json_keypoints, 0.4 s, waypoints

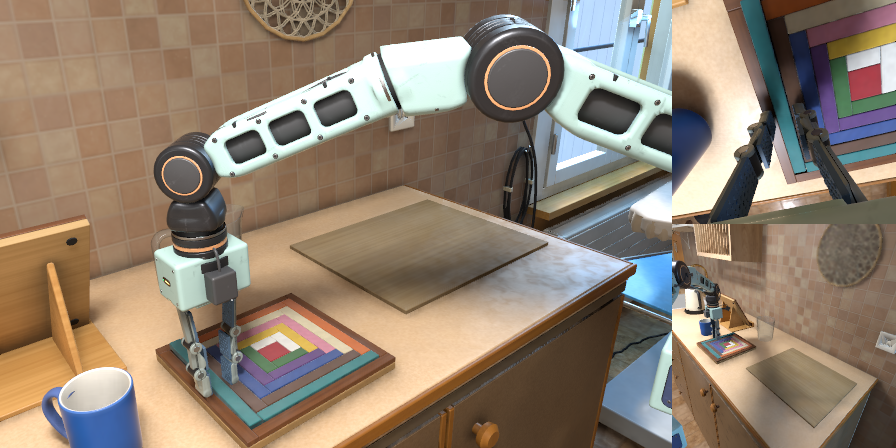R 554 412 45, 0 0 -100, -17 -99 0, 26. Base. Camera 38 783 513, 59 -71 -39, -77 -64 -1
{"arm": {"points": [554.7, 412.4, 165.3, 558.4, 435.0, 45.3, 550.5, 389.4, 45.4]}, "base": [0.0, 0.0, 0.000]}

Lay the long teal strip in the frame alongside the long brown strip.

{"arm": {"points": [552.8, 408.5, 197.8, 556.4, 431.2, 77.8, 548.5, 385.6, 77.9]}}
